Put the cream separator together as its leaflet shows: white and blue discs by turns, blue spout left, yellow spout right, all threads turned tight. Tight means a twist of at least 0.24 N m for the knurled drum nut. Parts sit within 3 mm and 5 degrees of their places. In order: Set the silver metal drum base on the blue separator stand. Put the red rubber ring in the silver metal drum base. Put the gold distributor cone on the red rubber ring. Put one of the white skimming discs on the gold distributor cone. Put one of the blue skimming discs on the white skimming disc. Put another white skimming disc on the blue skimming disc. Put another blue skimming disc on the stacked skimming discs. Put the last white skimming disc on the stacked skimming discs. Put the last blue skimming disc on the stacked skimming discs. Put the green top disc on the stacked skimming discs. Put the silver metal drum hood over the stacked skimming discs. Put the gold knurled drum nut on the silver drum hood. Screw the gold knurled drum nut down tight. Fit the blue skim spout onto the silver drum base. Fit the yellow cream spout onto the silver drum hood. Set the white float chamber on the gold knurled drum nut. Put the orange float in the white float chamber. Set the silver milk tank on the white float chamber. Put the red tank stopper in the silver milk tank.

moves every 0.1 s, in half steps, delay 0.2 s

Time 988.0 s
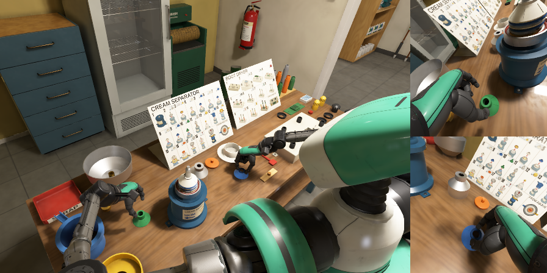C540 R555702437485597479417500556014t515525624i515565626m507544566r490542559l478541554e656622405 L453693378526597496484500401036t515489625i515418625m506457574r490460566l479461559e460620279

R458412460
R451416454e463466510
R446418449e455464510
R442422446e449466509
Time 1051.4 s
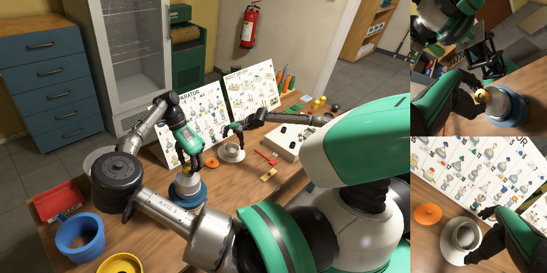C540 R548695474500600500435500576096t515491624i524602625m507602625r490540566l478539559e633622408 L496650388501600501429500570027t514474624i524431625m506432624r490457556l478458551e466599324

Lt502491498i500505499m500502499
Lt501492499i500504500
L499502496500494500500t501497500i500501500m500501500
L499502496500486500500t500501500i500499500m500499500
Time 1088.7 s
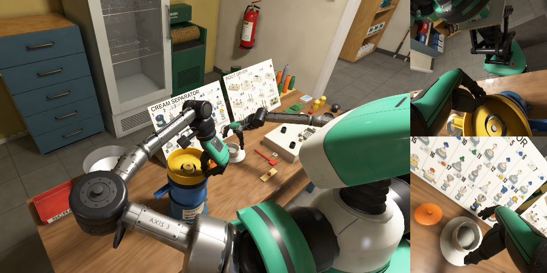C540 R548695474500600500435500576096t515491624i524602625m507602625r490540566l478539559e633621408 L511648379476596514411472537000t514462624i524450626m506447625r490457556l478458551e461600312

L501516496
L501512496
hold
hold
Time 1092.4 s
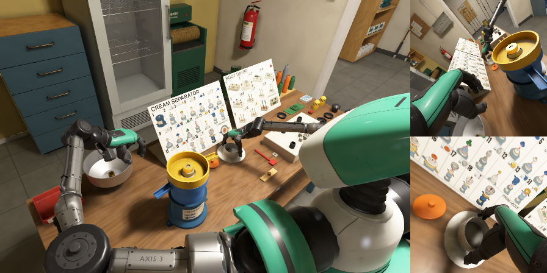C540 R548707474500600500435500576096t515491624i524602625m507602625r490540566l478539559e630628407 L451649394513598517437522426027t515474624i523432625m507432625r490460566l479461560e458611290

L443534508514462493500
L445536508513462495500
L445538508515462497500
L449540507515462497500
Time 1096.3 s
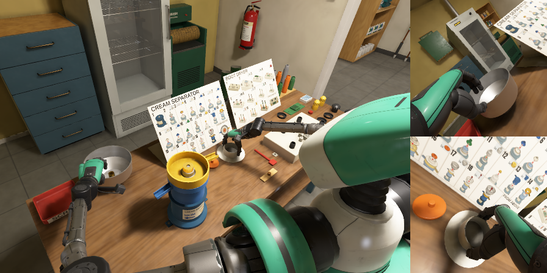C540 R547708474500600500435500576073t515503625i524592626m506591626r490540560l479540555e629628407 L418679402490584552515553417027t515474624i523432625m507432625r490460566l479461560e460624282

R504486493t501514500l500501498
R503464495i499493500m500494499r499501498l500501498
R502442492500498500500
R498420489500496500500
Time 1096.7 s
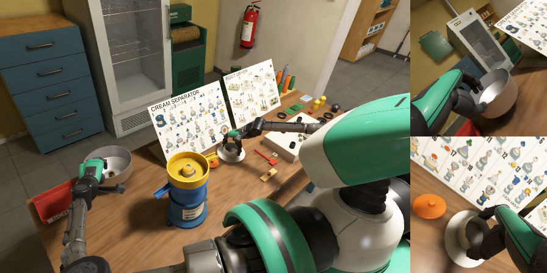C540 R548707474500600500435501576073t514504625i524592626m506592626r490541558l478541553e630628407 L418679403490584553515554417027t515474624i523432625m507432625r490460566l479461560e460624282

R494408482500496500500e499464504
R488396473500494500500e497458503
R482394463500494500500e496456501
R474394451500494500500e492460500
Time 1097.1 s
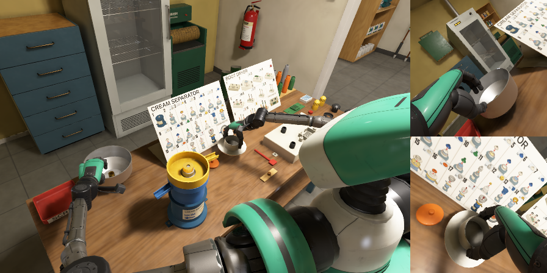C540 R547693473500600500433500574073t515504625i524592626m506592625r490542556l478542551e634621408 L418678403490584553515554417027t515474624i523432625m507432625r490460566l479461560e460624282

R470402442500494500500e488464499
R465408435500492500500e484468498
R460412430500492500500e474466498
R458420423498494500500e468468497
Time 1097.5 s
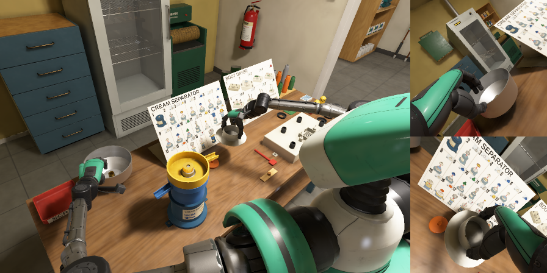C540 R542672465500600501430500572073t515504625i524592626m506592625r490542556l478542551e637611408 L418679402490584552515553417027t515474624i523432625m507432625r490460566l479461560e460624282

R457424419498494500500e464470496
R455430416498494500500e458472495
R452436413500492500500e459474493
R450440411500492500500e453474492
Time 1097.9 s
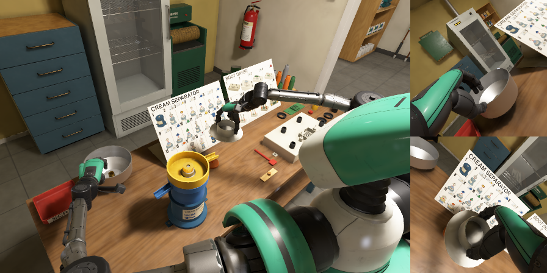C540 R533655450500600500427500568073t515504625i524592626m506592625r490542556l478542551e635602407 L418678403490584553515554417027t515474624i523432625m507432625r490460566l479461560e460624282

R449446407500494500500
R447450406500494500500
R448452404500494500500
R448458404498492498500
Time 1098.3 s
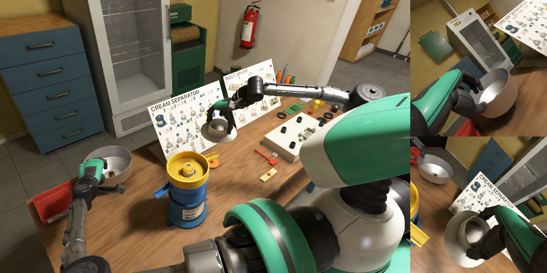C540 R523643433500600500424500565073t515504625i524592626m506592625r490542556l478542551e628595405 L418679402489584552515553417027t515474624i523432625m507432625r490460566l479461560e460624282

R446462402500492500500e435482479
R444472400500494500500e430480474
R443478399500494500500
R443488399500494500500
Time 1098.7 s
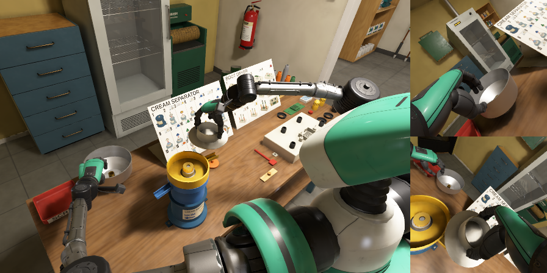C540 R512634415500600500421500561073t515504625i524592626m506592625r490542556l478542551e618590402 L418678402490584552515554417027t515474624i523432625m507432625r490460566l479461560e460624282

R448504404500494500500
R461528428500494502500
R477544456e471520493
R492538480
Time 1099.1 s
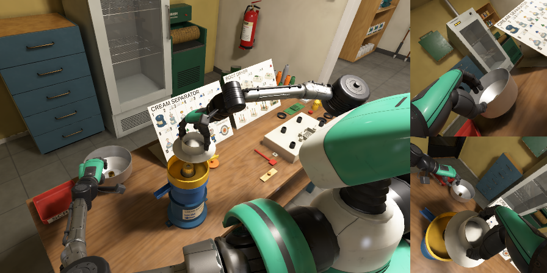C540 R500631395501600500418500558073t515504625i524592626m506592625r490542556l478542551e605586396 L418679402490584553515554417027t515474624i523432625m507432625r490460566l479461560e460624282

R500516492
hold
hold
hold
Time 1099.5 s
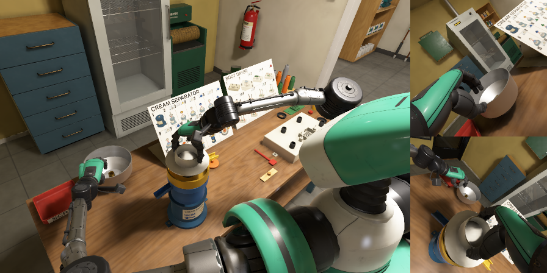C540 R496638390500600500417500556073t515504625i524592626m506592625r490542556l478542551e601587395 L418679402489585552515553417027t515474624i523432625m507432625r490460566l479461560e460624282

R505504497498500500500
R507506497
R507512497498500500500
R504518499t499514500m501494500r500501500
R502520498
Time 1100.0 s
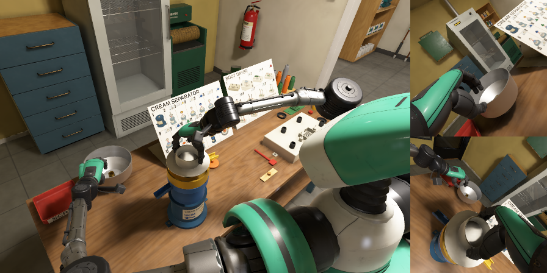C540 R497638389500600499417500556073t515504625i524592626m506592625r490542556l478542551e602588395 L418679402489584552515553417027t515474624i523432625m507432625r490460566l479461560e460624282

R502518498
R503516497
R503516497
R503512497
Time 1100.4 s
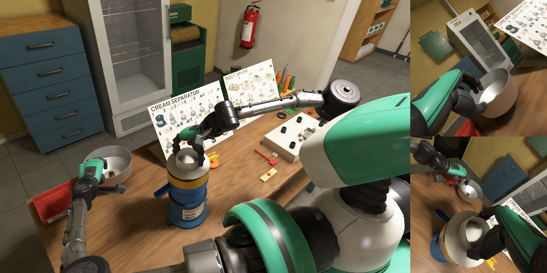C540 R497642390500600499417501556073t514504625i524592626m507592625r490543556l478542551e602589396 L418679402490584552515553417027t515474624i523432625m507432625r490460566l479461560e460624282

R503508497t502513500
R500504498
R500502498
hold
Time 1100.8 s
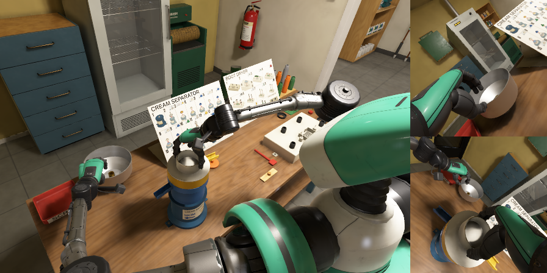C540 R497644390500600499417501556073t514504625i524592626m507592625r490543556l478542551e602590396 L418679402489584552515553417027t515474624i523432625m507432625r490460566l479461560e460624282

hold
R503500497t500507500i500496500m500497500
R503498497t500499500i500499500m500499500
R503496497i500501500m500501500
R501492496t500499500i500502500m500502500
R500478498t500499500i500503500m500503500
R502462498t500498500i500503500m500503500
